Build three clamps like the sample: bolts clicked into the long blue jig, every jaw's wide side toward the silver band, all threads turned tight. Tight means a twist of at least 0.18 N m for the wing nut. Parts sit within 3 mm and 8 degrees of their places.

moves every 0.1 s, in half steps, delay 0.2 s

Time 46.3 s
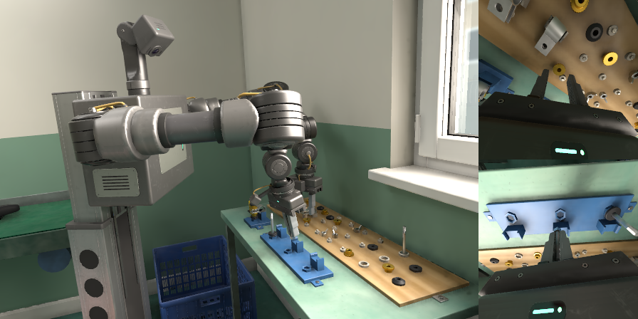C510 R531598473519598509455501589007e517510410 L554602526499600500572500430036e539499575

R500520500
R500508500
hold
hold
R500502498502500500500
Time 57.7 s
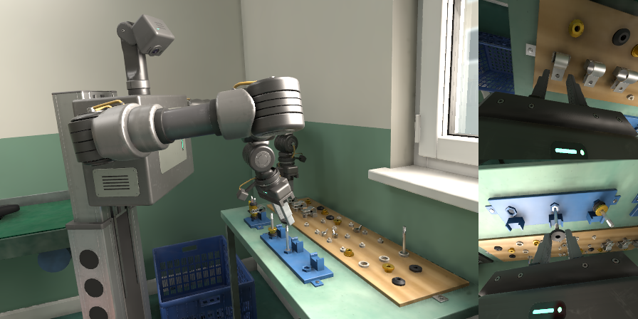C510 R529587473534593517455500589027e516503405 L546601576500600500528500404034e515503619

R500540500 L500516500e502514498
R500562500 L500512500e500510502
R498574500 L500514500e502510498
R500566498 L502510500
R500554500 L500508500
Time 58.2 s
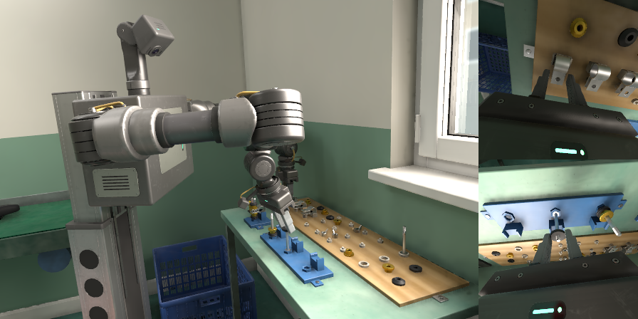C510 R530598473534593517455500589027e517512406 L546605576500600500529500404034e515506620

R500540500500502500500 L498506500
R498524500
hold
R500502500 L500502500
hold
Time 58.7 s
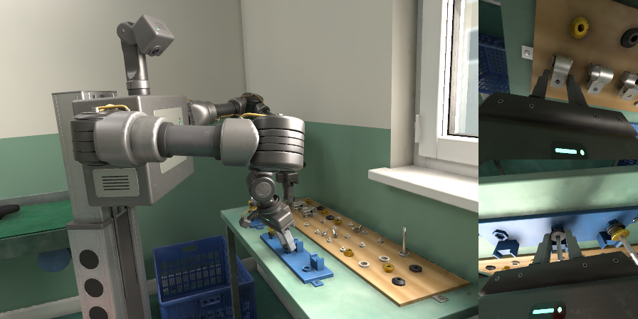C510 R529607473534593516456500590027e516520406 L546606576500600500529500404034e516507619

R500500500500500500510 L500500500500500500466
R500500500500500500509
hold
hold
hold
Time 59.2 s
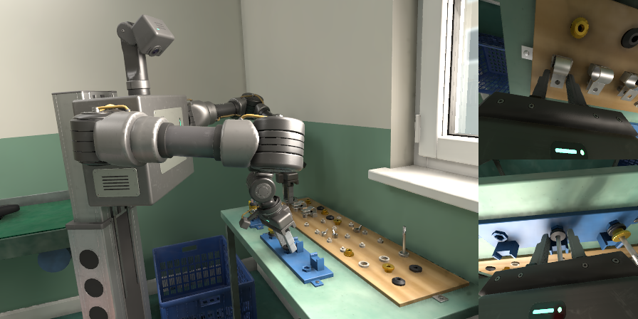C510 R530607473534593516456500590037e516520406 L546606576500600500529500404024e516507619

hold
R498484500 L498490500
R498458500 L498474500
R504426498e504434498 L495456486
R511402495e499414494 L490442461
R533402487502500498500e492422477 L478442432
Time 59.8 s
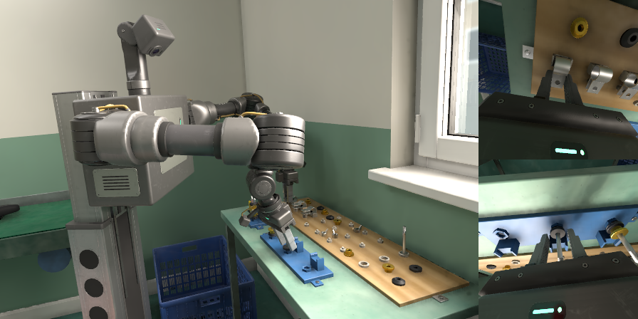C510 R529602473534593517456500590036e517514406 L546603576500600500529500404024e515505620

R565422476502500496500e486444459 L471450405
R594446465503500494489e484472452 L466460390
R608468460503500494500e486490457 L467466382
R612482460503500494500e489504465 L465474384
R616490461503500494500e491508471 L463476382
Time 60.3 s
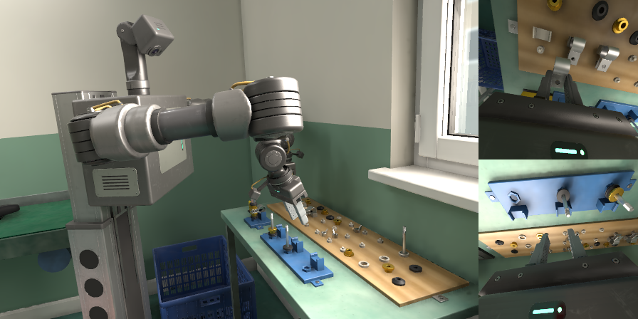C510 R543583468536592518456500590036e514502397 L540592557501600501529501404024e524498607

R614498462503500494500e495510486 L461480384
R614504460503500494500e499514494 L463484382
R614510462503500494500e503518506 L463488382
R616514465503500494500e506522517 L463490382
R609522468503500494500e511522531 L464496386
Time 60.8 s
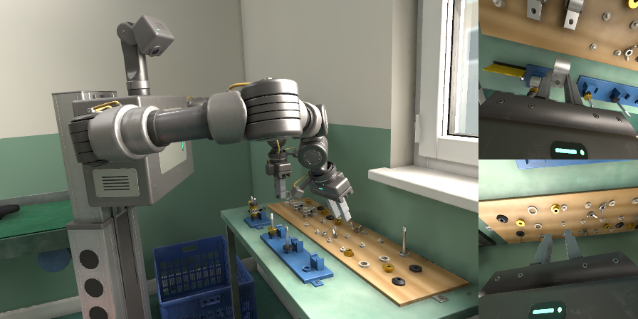C510 R571582459539590520455500589025e513505395 L531587528501600501529501404024e536493580

R599526473503500492500 L466500394
R580528483 L472504411
R559528493503500494500 L478506434
R534522499501502494500 L486506459
R514514501 L494504481
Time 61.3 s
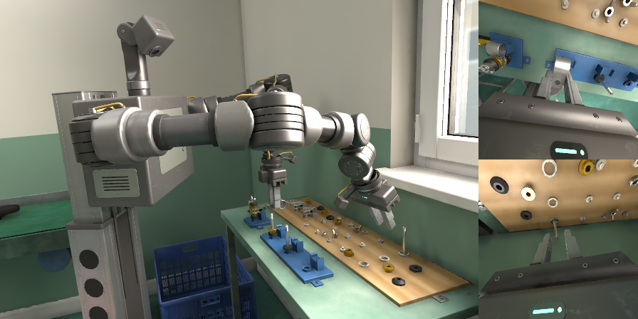C510 R594587452543588522455499589025e516511403 L523586503500600501529501404024e540493554

R504504502500500498500
hold
hold
R511524507500502500500 L500502502
R523546512 L500506502
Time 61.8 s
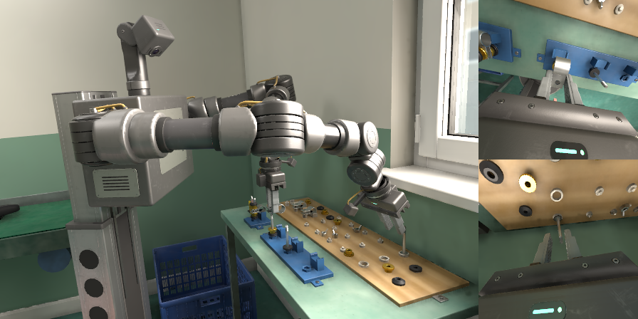C510 R597589452545587523455500589025e516513404 L522587499500600500529500404024e540494552

R529560517 L500512502
R529554515 L502518502
R523548514 L500538500
R521540512 L500556500e507540493
R517534508 L500560500
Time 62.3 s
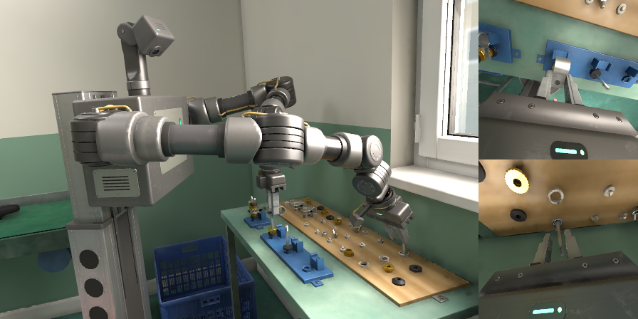C510 R603601456545587522456500590025e518522416 L522591500500600500529500404024e541497551

R514526505 L500548500
R508514505 L500528500
R504506502 L500512500
hold
hold
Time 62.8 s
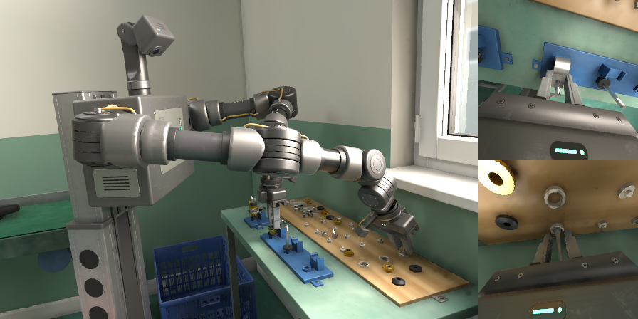C510 R606607457545587522456500590025e518527425 L522601500500600500528500404024e541505550

hold
R500500500500500500475 L500500500500500500510
L500500500500500500507
hold
hold
hold
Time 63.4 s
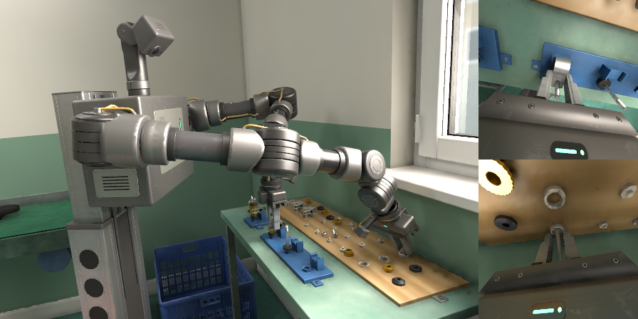C510 R606607457545587522456500590008e518528425 L522601500500600500529500404033e541505550

hold
R500492500 L498488500
R500476500 L498470500
R482466494 L510452503500500498500
R453466488 L527446511501500494500
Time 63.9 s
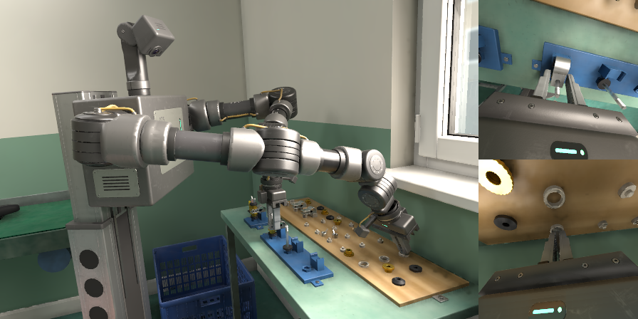C510 R606605457545587522456500590007e518526424 L522599500500600500528500404030e541503550

R425468481 L551454517503500490500
R404470477 L572472521505500488500
R392474478 L588490526505500486507
R385478479 L594502531503500486500e498492524
R385484483 L594508531503500484500
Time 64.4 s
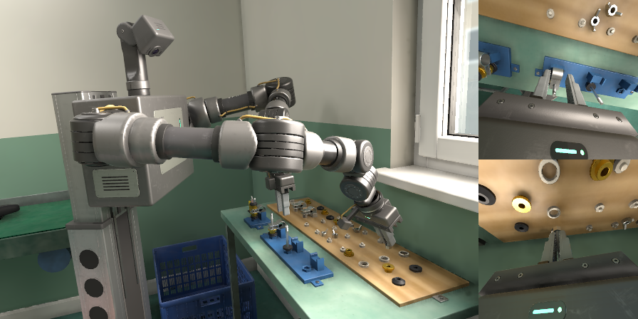C510 R589598453546586522456500590007e514520397 L535590504508600503528500404030e540496555

R385486483 L592512529503500484500
R383492485 L590516528505500484500
R383494487 L590520528505500484500
R383500489e474494453 L588524528503500484500
R385506489e477494462 L586528526503500486500
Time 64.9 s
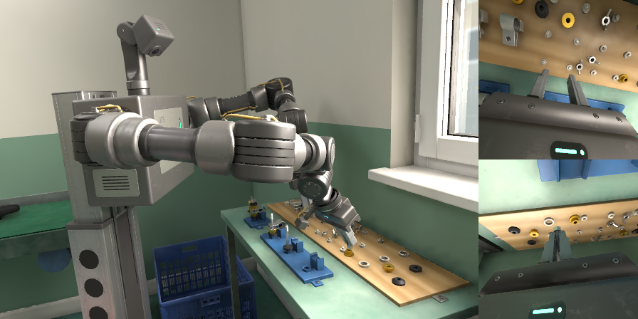C510 R561594449546586522456500590007e506519379 L558593511519598506528501404037e540497559

R394516490 L576530523503500486500
R412528494 L564528520503500484500
R440540494 L547526512503500484500
R468544499 L533526509505500484500
R490536501 L522518504503500488500
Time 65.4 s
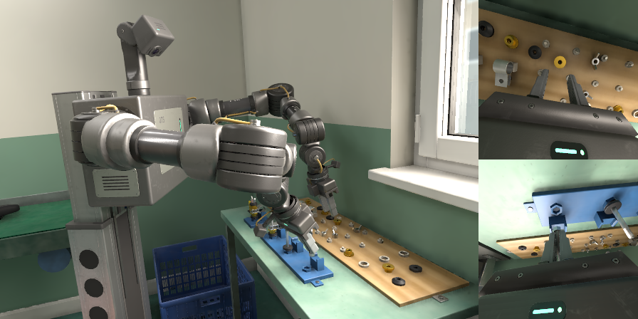C510 R538599447545586522456500590007e501521372 L575600516531595509529500404037e541503560

L510510503
R500506500500498500500
L498500502500500498500
hold
hold
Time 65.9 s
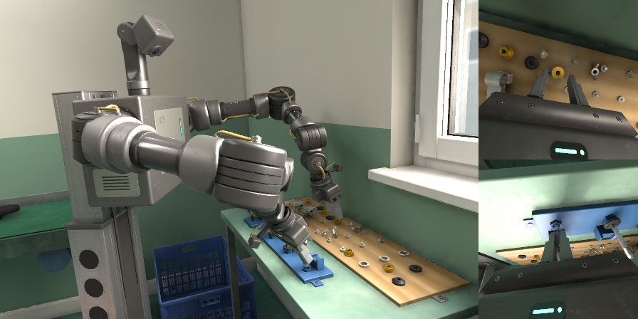C510 R537603447545587522455500589007e501525372 L577602517536593511529500404037e541505559

R502504500
R502508500
R502512500
R500512500
R500510500
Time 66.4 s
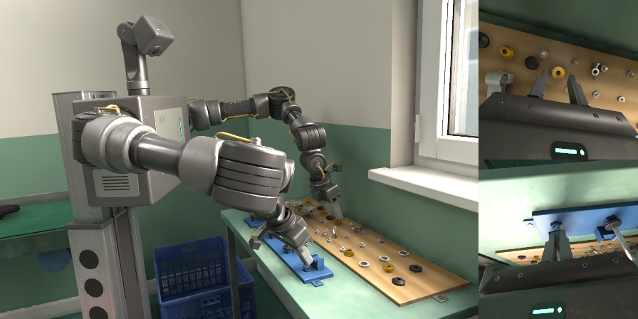C510 R537605447545587522455500589007e500526372 L577602517536593511529500404037e541505559

R500510500
R500514500
R498520500
R500528500
R500534500
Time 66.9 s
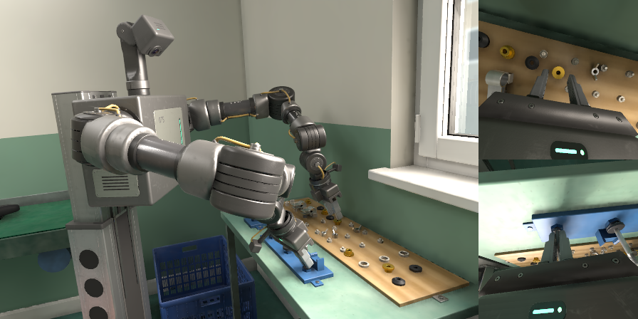C510 R537606447546586523455500589007e500528371 L577602517536593511529500404037e541505559

hold
hold
R498520500
R498508500
R498502500
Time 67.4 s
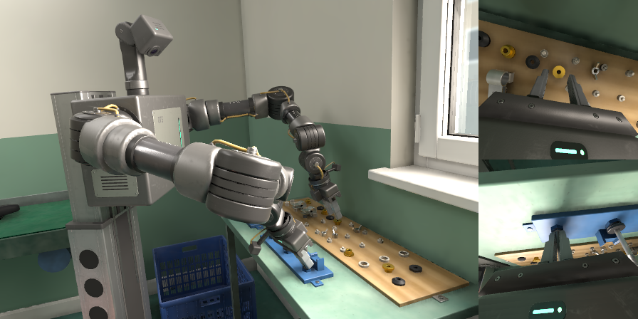C510 R538606447547585523455500590007e499529371 L577602517536593511529500404037e541505559

R500496500e509482511
Re507484507
R500496500
L500500500
hold
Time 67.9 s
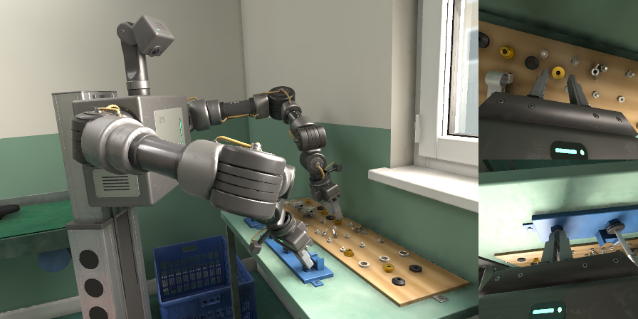C510 R537606447545586523455500589007e500528371 L577602517536593511529500404037e541505559

hold
L504514500
L508528503
L510534503e501516492
L510524503e501510494
L506514501500502500500e500508498
L502506500
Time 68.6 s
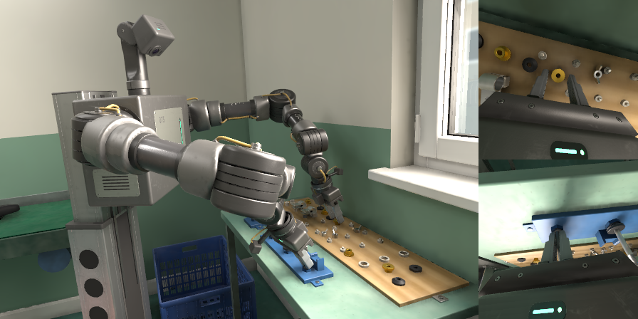C510 R537606447545586523455500589007e500528371 L579607517536593511529500404037e542508558

hold
hold
R500496500500500500513 L498500500500500500462
hold
hold
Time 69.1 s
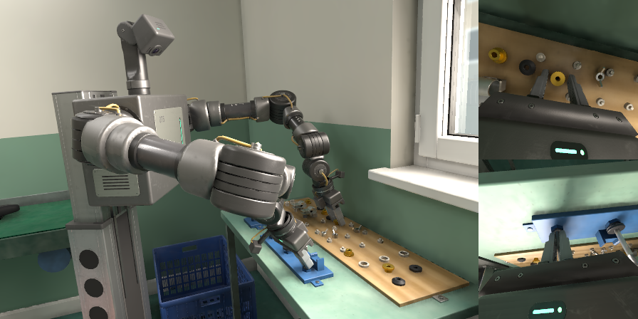C510 R537606447545586523455500589007e500528371 L580609517536593511528500404037e542508558

hold
hold
hold
R498496500 L500498500
R498472500 L500486500
R500440500 L498474500
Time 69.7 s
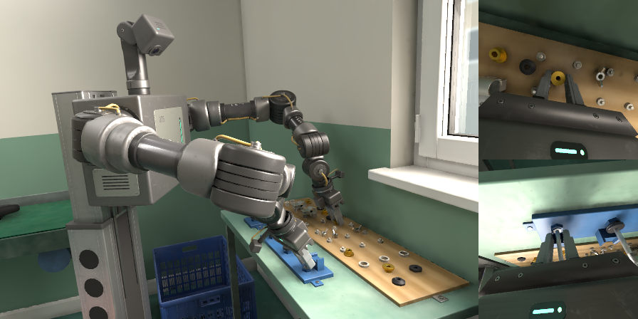C510 R537606447545586523455500589020e500527371 L579608517536593511528500404027e542508558

R500410500 L488462495
R500396500 L473458487500502500500
R512392497498498502500 L454454474500504500500
R531398493498496504519e500410504 L439454460500506500500
R564426486497496506500 L430456449500506500500
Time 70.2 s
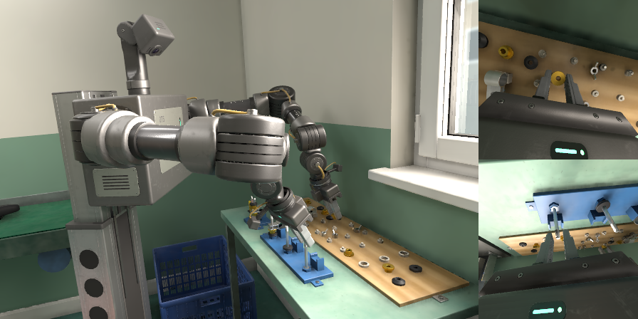C510 R538586447545586523455500589020e502511372 L575600515536593510527500404027e541502558

R590460480497494506500 L429460443500506502500
R607496476497494506500 L432464437500506502500e490454435
R611518474498494504500 L432470435502506502500e485448422
R611534476498494504500 L432472435502506500500e482454418
R607544478498492504500 L430474435500506500500e479464422
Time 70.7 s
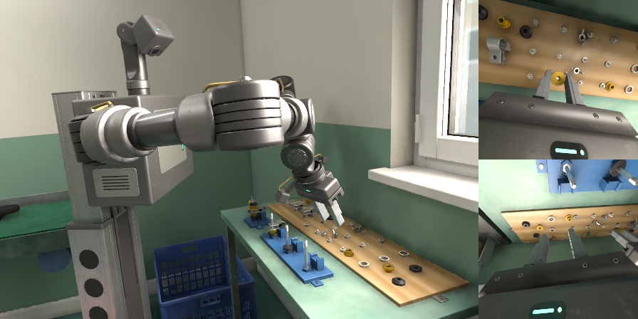C510 R559577442540589523451500587039e503505374 L558591501536593508522500402027e539493545

R606550480498492504500 L430476433500506500500e472458415
R602554479496494502500 L432480433500506500500e470462417
R600562479496494502500 L432484431500506500500e468474417
R598566483496494504500 L432488431500506502500e469488423
R587566488496494504500 L441494440500506502500
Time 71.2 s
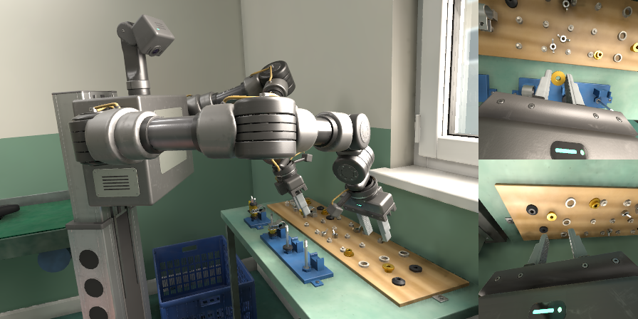C510 R584589437535591523445499584039e511511387 L542585485537593506517500401027e533484525

R573562493496494504500 L450500451500506500500
R553554495496494502500 L461506464500506500500
R534542499496494502500 L469508471500506500500
R518524502 L483504484
hold
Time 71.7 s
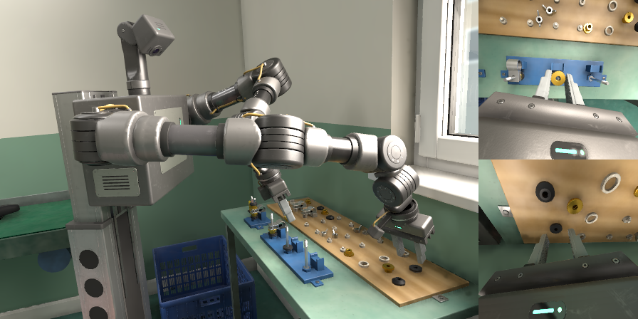C510 R600602435530592523441499581039e518522415 L530585474537593505512500401027e527484512

L500500500
hold
hold
R502508500 L500504500
R504514502498500500500 L500508502
R504516504 L500512502
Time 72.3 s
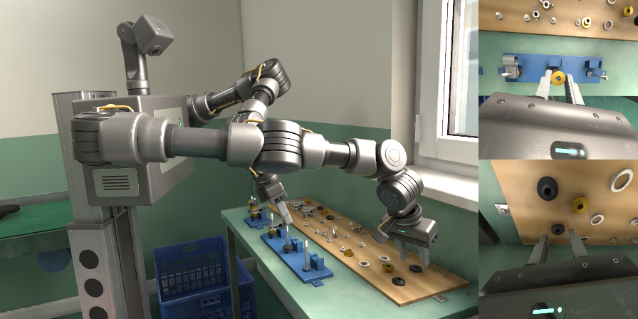C510 R601603435530593523441500580039e518524420 L529586473537593504511500401027e527485511

R506514503 L500516502
R506512503 L498534500
R504512502 L498554498
R504512504 L500562500
R504512504 L500558500
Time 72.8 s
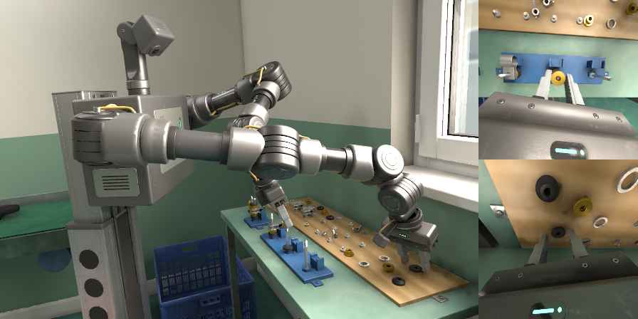C510 R602607436530593522441500580039e517528426 L529591473537593504511500401027e528491510

R502508502 L500546500
R502504502e498502496 L498534500
R502502500e501498494 L500520500
R502502500e501496492 L500510500
Re499498494
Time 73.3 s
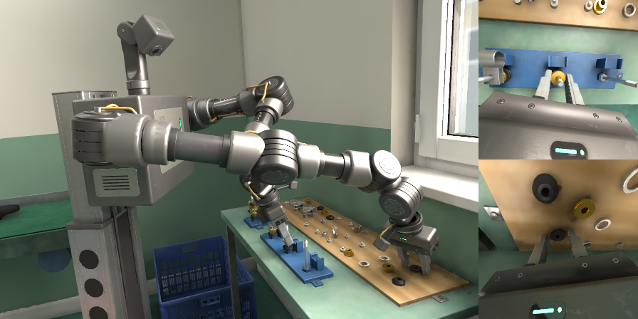C510 R603609437530593522441501580039e517530427 L529603473537593504511500401027e529500508

hold
hold
R500500500500500500461 L500500500500500500510
L500500500500500500508
hold
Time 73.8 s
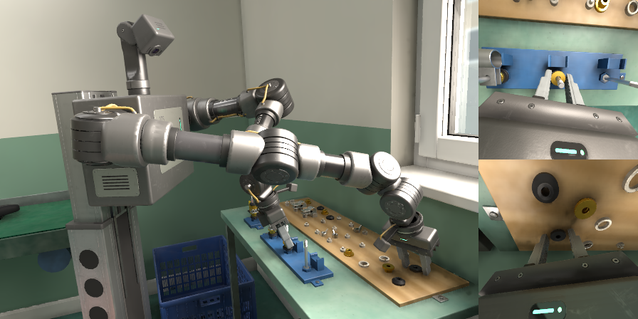C510 R603609437530593522441500580039e517530426 L529603473537593504511500401029e529500508

hold
R500498500 L500494500
R500488500 L500472500
R498474500 L500446502e497448512
R490458501500502500500 L501420508500498504500
